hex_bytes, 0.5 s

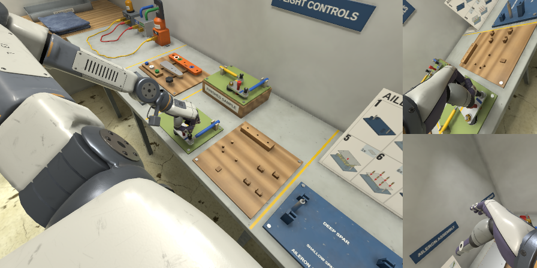R 603 75 -119, 58 26 77, 80 -36 -48, 96, tips 15 -12 123, 21 106 124, 4 106 125, -13 107 122, -28 104 102. L -45 513 448, 5 100 5, -98 6 -19, 0, tips 32 -56 86, 17 -51 126, 5 -45 84, -11 -41 79, -26 -42 80. Base. Head 49 50. Camera 604, 0 77 64, 100 0 0

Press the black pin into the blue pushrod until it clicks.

8008008008008008000008008008008008008008008008008008008008008008007F280380C86C80F789FFF80380D7E88098127FE80D7F77D28008008007FE7F87BE800800800800800
